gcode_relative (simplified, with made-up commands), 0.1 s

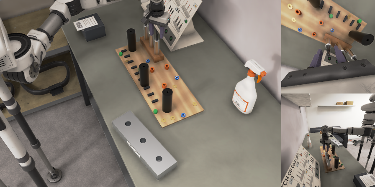R 844 113 169, 0 0 -100, -63 78 0, 40. Base. Camera 318 -953 1209, 23 58 -78, 91 -42 -4

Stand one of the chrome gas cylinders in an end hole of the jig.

G91 G1 X-0.3 Y0.2 Z-12.7
